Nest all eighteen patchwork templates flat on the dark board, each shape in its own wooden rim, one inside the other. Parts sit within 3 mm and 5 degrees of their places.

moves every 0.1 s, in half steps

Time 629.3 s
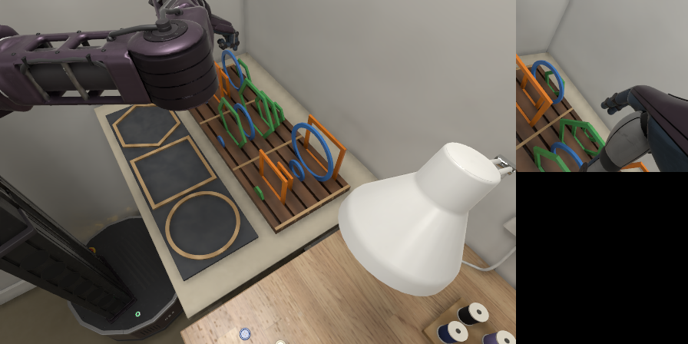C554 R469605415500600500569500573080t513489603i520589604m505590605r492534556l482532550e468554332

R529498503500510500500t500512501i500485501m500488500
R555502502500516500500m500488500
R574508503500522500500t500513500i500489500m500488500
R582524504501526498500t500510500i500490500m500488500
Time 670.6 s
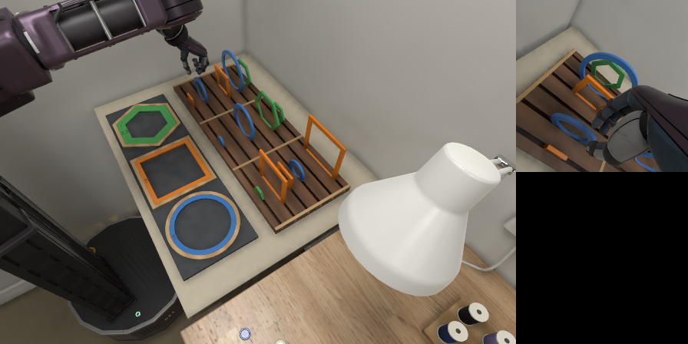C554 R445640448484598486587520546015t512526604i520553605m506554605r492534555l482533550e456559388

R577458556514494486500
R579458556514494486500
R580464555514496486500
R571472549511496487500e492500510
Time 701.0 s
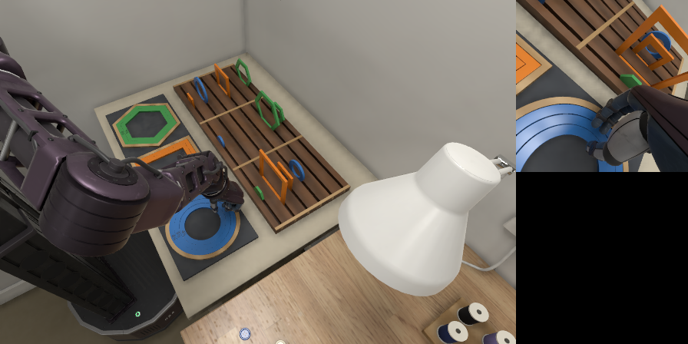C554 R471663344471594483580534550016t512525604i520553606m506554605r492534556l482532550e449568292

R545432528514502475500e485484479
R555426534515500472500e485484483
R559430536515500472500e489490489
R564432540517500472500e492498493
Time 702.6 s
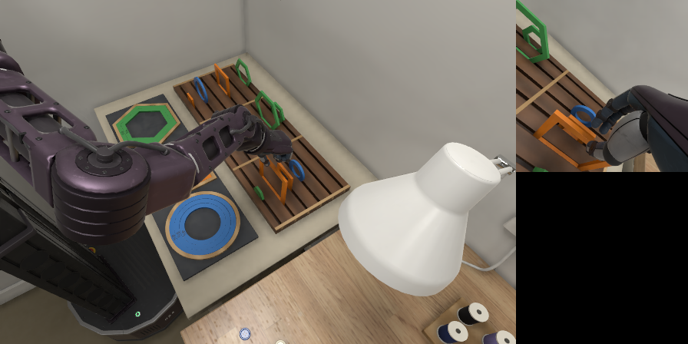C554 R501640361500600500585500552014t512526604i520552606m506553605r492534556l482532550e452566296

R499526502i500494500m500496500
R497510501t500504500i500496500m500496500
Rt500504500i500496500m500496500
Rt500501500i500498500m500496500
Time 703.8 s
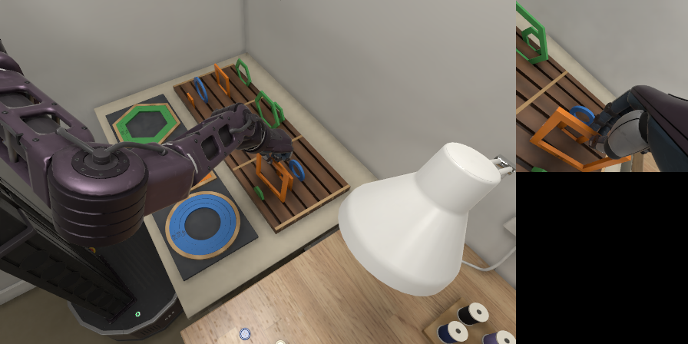C554 R501637361500600500585500552002t512532604i520546606m506547605r492534553l483533547e451566294

Rr500500498l500500498
hold
Rr500500498l500500498
R497496503499500502500
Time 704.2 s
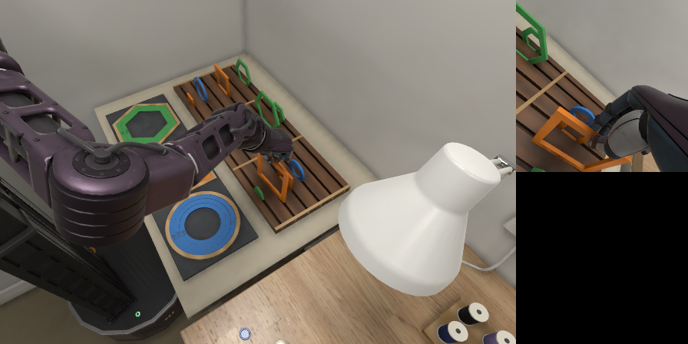C554 R501637361500600500585500552002t512532604i520546606m505547605r492534551l483533545e451566294

R492478505494498504500
R480458512490494509500r499501498l500501499
R452454524485488516500
R423462537481484521500
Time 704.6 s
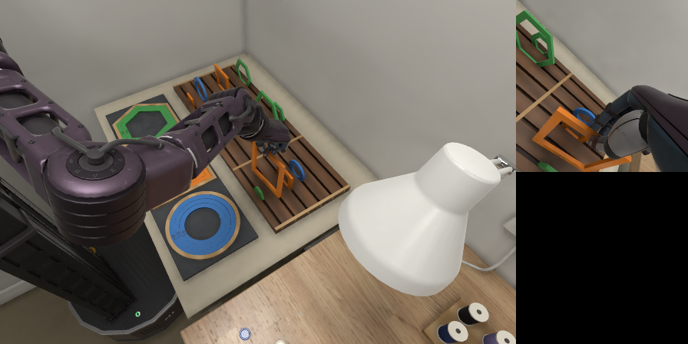C554 R497631363494600494583508555002t512532604i520546606m505547605r492534548l482534544e451565294

R406480547479482522500
R399498549478482524500
R399512549478482524500
R399520549478482524500e540502558
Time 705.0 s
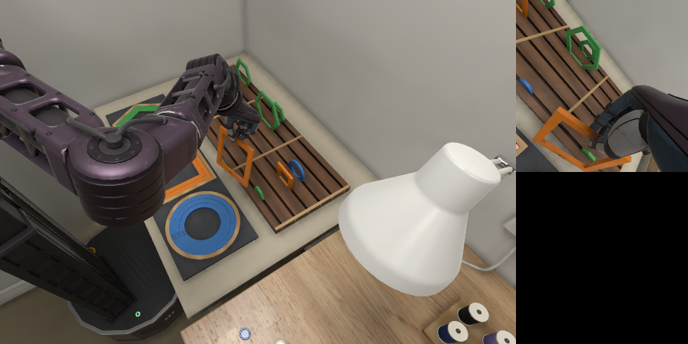C554 R481629370483597481575525562002t512532605i520546606m505547605r491534548l482534544e456565301

R399524549479482522500r500501499l500501499e541502572
R402526548479484522500
R402532548478484524500
R402534548478482524500e535510597
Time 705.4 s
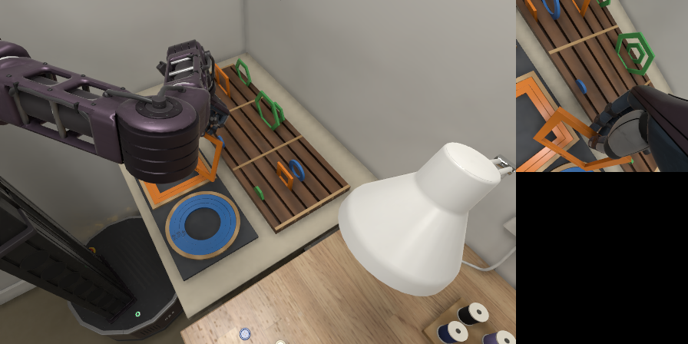C554 R458634380471588462560548564002t512532605i520546606m505547605r492535547l482535543e464567316

R403538546479482522500e530502610
R408538544479484520500e524500610
R426534536483488517500e514506591
R447528525489490513500e505514564
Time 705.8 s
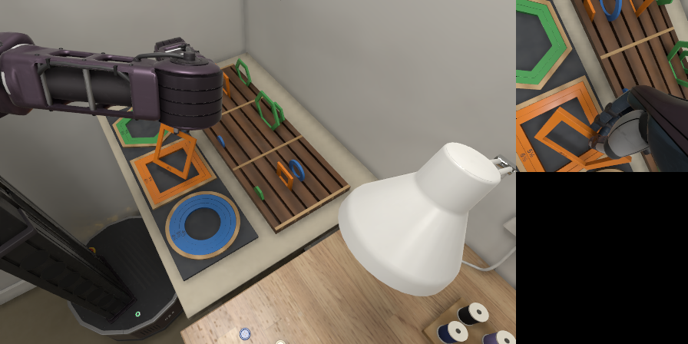C554 R441642388464577447545564562002t512532605i520546606m505547605r492535547l482535543e469568338

R472516513495494509500e501510530
Re500502511
R496500500
hold
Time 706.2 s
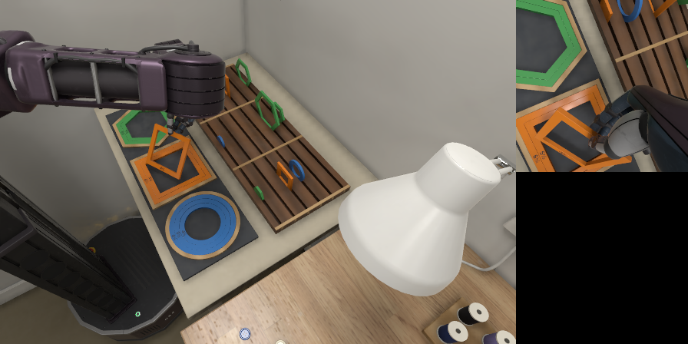C554 R437644389463574444541567562002t512532605i520546606m505547605r492535547l482535543e469569342

hold
R499512502499508497500
R499524502499514497500
R497526501499512497500
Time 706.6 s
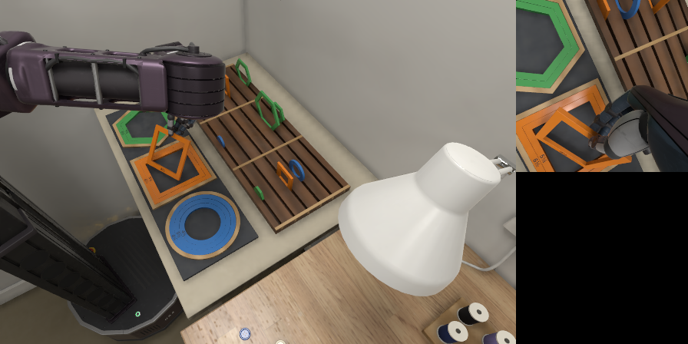C554 R437646390461574445544567560002t512532605i520546606m505547605r492535547l482535543e469570343

R498518499501508498500
R500510489500518500500
R502504479500532500500
R503502471500540500500
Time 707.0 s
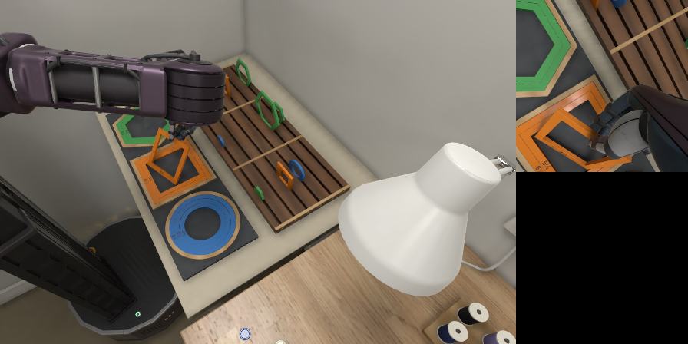C554 R438649388454574451552567553002t512532605i520546606m505547605r492535547l482535543e469572340

R502500468500542500500
R500500466500542500500
R501504470500538500500
R511522487500526500500
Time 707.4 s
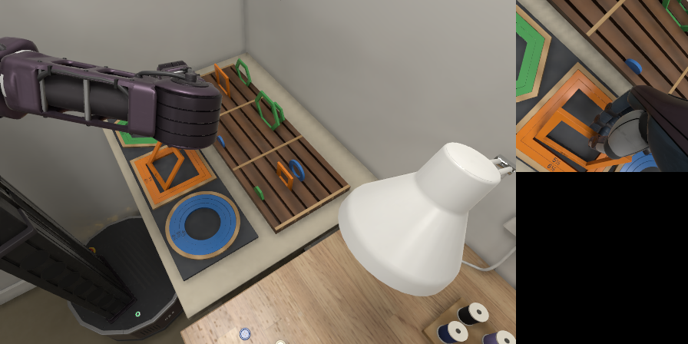C554 R438649382442574466564567537002t512532605i520546606m505547605r492535547l482535543e468572330

R523542507
R526552516
R520554514t502509497i499494498m500496499r500501500e502518529
R511546511t501503499i500498499m500498499
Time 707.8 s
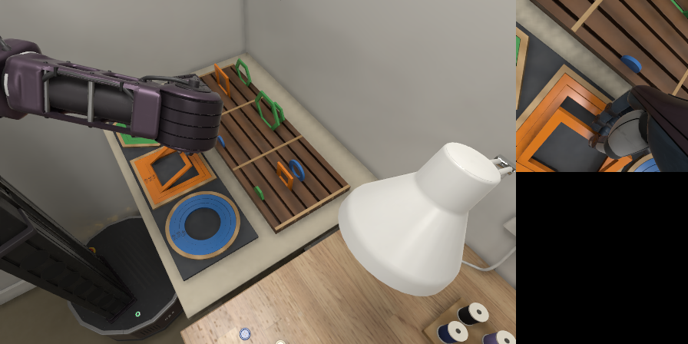C554 R443658384440574468566568533002t512532604i520546606m505548605r492535547l482535543e468576333

R505538504t500498500i500500499m500500499r500499500
R499524502503500493500t500496500i499502499m500502498r500499500
R498512499505500487500t500494500i500503499m500504499
R496506499511500476500t500494500i500506500m500505500r500500503l500500502
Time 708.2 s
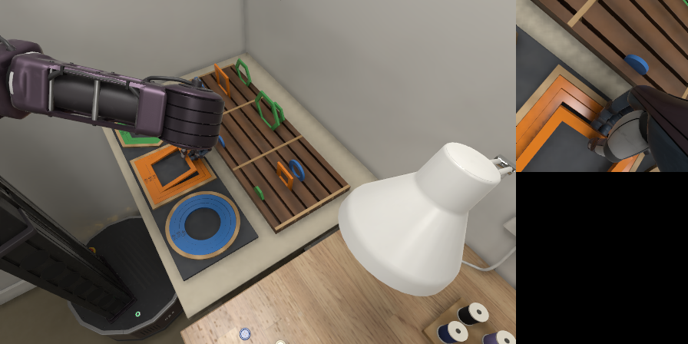C554 R444664384443576469568564534009t512529604i520549605m505551605r492535547l482535543e468578335

R496504499516500470500i500506500m500505500r500499503l500499503
R497502501520500465500t500498500i500503500m500501500r500499506l500498505
R500500504518500466500m500499500l500499503
R499498504514500475500t501501500i500499500l500500503
